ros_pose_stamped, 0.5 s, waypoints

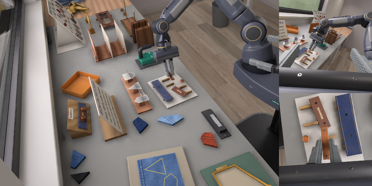R 472 -311 68, 10 40 -91, 97 -24 0, 14. L 345 53 318, 22 -97 -7, -94 -24 24, 110. Camera 1012 494 826, -31 -68 -66, -85 51 -13
right_pose: {position: {x: 0.4722, y: -0.3111, z: 0.0678}, orientation: {x: -0.770, y: -0.602, z: -0.169, w: 0.129}}
right_gripper: {position: 0.0142}
left_pose: {position: {x: 0.3451, y: 0.0531, z: 0.3182}, orientation: {x: 0.624, y: -0.383, z: 0.478, w: 0.486}}
left_gripper: {position: 0.1100}

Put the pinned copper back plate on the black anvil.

right_pose: {position: {x: 0.5073, y: -0.1181, z: 0.0774}, orientation: {x: -0.764, y: -0.609, z: -0.165, w: 0.132}}
right_gripper: {position: 0.0118}
left_pose: {position: {x: 0.3452, y: 0.0537, z: 0.3180}, orientation: {x: 0.623, y: -0.383, z: 0.479, w: 0.486}}
